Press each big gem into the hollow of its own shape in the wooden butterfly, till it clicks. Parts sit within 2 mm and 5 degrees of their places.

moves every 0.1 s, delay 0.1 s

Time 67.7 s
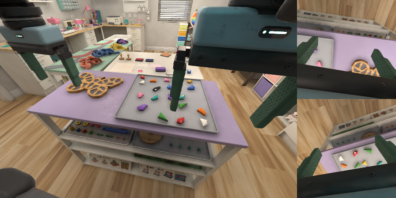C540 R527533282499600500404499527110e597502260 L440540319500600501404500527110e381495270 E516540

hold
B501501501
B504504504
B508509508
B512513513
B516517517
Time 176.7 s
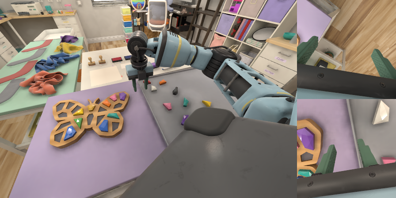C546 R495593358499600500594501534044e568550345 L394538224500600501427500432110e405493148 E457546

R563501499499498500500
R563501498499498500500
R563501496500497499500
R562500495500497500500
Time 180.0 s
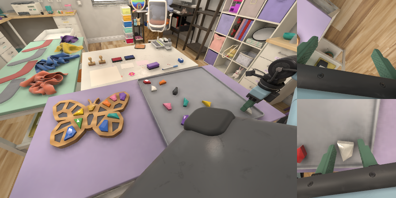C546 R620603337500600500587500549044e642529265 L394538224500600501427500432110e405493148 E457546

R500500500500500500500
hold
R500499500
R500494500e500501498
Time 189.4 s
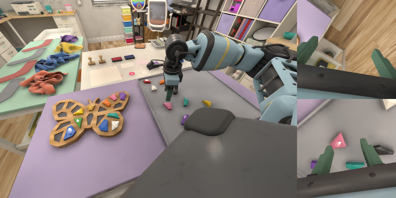C546 R527592347499600500495500600055e601544335 L394537224500600501427500432110e405493148 E457546

R558500506500467499500
R558500503500467499500
R558501499500466500500
R556503496500468500500
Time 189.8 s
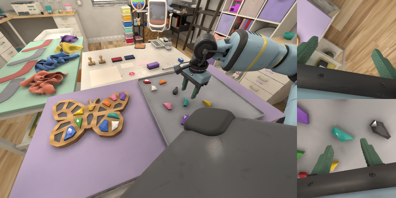C546 R553592350500600500448500585055e621539319 L394537224500600501427500432110e405493148 E457546

R551504494500471500500
R541506493500476499500e519491465
R527507495500483499500e512498477
R515507497500490500500e506499487
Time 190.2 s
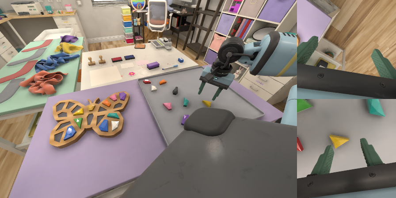C546 R573594347500600500419500558055e633533300 L394537224500600501427500432110e405493148 E457546

R507506499
hold
R500501500
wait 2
R499504500500499500500
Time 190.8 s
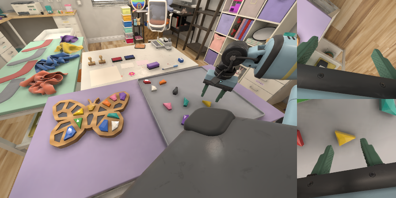C546 R576596346500600500415500553055e635532296 L394537224500600501427500432110e405493148 E457546

R498508500
R499511500
R500513499
R500512500
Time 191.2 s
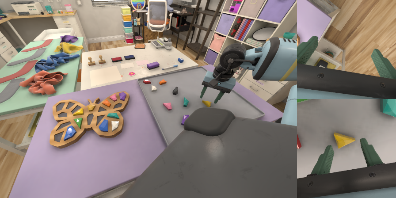C546 R576599346500600500415500552055e634532297 L394537224500600501427500432110e405493148 E457546

R499510500
R499506500
R500503500500499500476
hold
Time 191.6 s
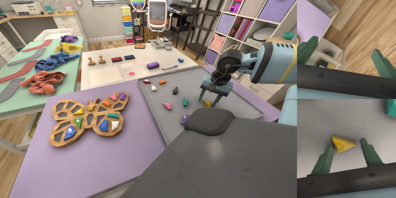C546 R576603346500600500415500553055e634532298 L394537224500600501427500432110e405493148 E457546

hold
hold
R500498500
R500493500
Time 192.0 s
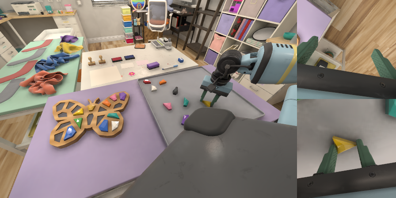C546 R576604346500600500414500552040e634532298 L394537224500600501427500432110e405493148 E457546

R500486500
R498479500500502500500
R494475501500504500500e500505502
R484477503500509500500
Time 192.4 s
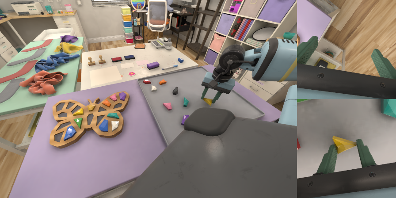C546 R575598346500600500415500553041e634532297 L394537224500600501427500432110e405493148 E457546

R473483506500516500500
R460491508499523499500
R451497508499528499500
R446500507500530500500
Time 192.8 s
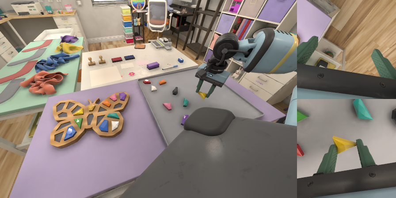C546 R564590349500600500430500571040e629535308 L394538224499600501427500432110e405493148 E457546

R445500506501531500500
R445499504501532500500
R445500502500533500500
R444500500500532500500
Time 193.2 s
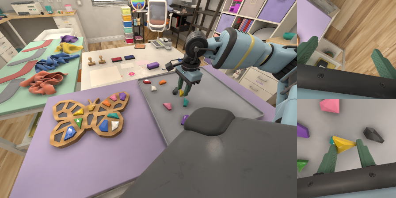C546 R540590351501600500469500595040e612541327 L394538224499600501427500432110e405493148 E457546

R444500499501532501500
R444499497501532501500e451508524
R445499495500532500500e448504521
R445499494500532500500
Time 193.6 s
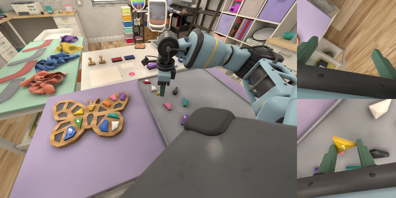C546 R515591350500600500517500599040e591547340 L394538224499600501427500432110e405493148 E457546

R445500492500532500500
R446500490501532500500
R446500488501532500500
R446500486501532501500
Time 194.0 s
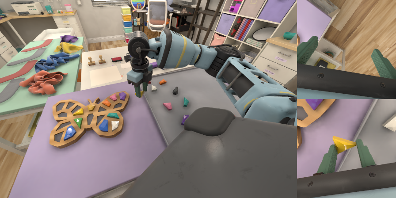C546 R491590347501600500561500579040e567548345 L394537224499600501427500432110e405492148 E457546

R447500485500532501500
R447500483500532501500
R449501482500531500500
R453505482501529500500
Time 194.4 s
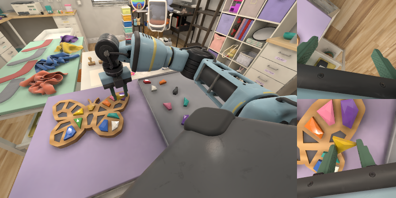C546 R467590340500600500591500541040e543550344 L394537224499600501427500432110e405492148 E457546

R460508483501525501500
R472510487500517501500
R484510493500510501500
R493509497500505501500
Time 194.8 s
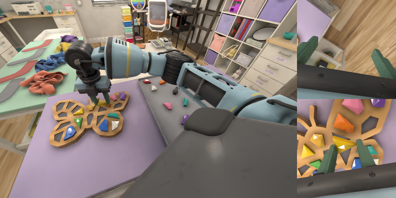C546 R450593333501600500600499506040e526551339 L394537224500600501427500432110e406492148 E457546

R498506499500502500500
R500503500
R500501500
hold
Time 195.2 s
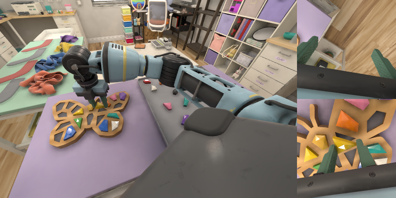C546 R448596332500600500600500501040e524552338 L394537224500600501427500432110e405492148 E457546

hold
R500506500
R501512500
R500512501
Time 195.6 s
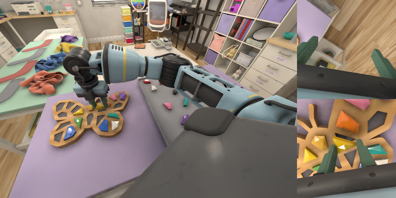C546 R448598332500600500600500501040e524553338 L394537224500600501427500432110e405492148 E457546

R499507502
R499504500
R499502497
R501502497
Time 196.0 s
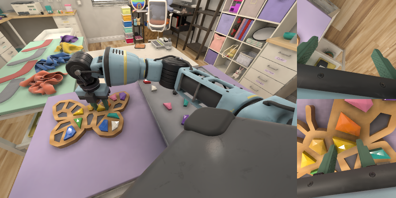C546 R448601332500600500600500501040e524555338 L394537224500600501427500432110e405493148 E457546

R502502498
R503502501500500500500
R502502502
R500502502
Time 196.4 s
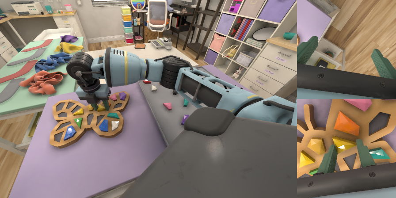C546 R449601332500600501600500501040e525555338 L394537224500600501427500432110e405492148 E457546

R498502502500500500500
R498503501
R499504499
R500507499
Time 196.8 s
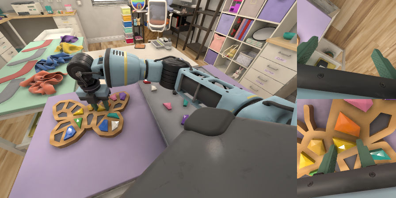C546 R448602332500600500600500501040e525555338 L394537224499600501427500432110e405493148 E457546

R500509500
R500511500
R500513500
hold
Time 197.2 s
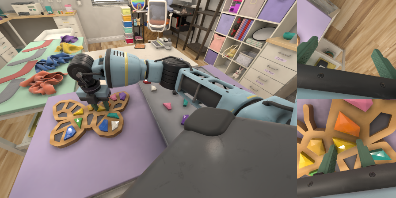C546 R448602332500600501600500501040e525555338 L394537224499600501427500432110e405493148 E457546

hold
R499508500
R500504500
R500501500
R499499500
R499498500
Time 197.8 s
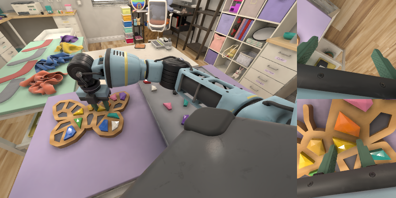C546 R449602332500600500600500501040e525555338 L394537224500600501427500432110e405492148 E457546

hold
hold
R500498500500500500510
R500498500500500500505
hold
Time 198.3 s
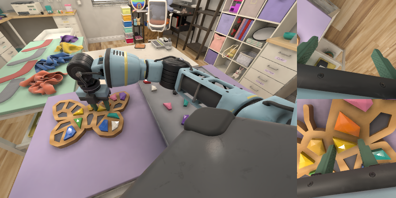C546 R449601332500600500600500501050e525555338 L394537224500600501427500432110e405492148 E457546

hold
R500498500
R500494500
R500488500
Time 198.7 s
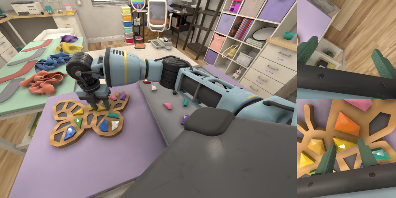C546 R449601332500600500600500501045e525555338 L394537224500600501427500432110e405492148 E457546

R500483500
R503483501500497500500
R509486503500493500500
R517491506500487500497e517491508
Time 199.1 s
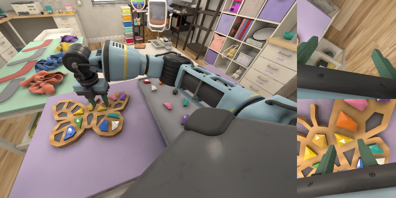C546 R450594332500600501600500505045e525552338 L394537224500600501427500432110e405492148 E457546

R526496510500480500500e525496510
R533499512500474500500e533500511
R538501514500470500500e538500511
R541501515499468499500
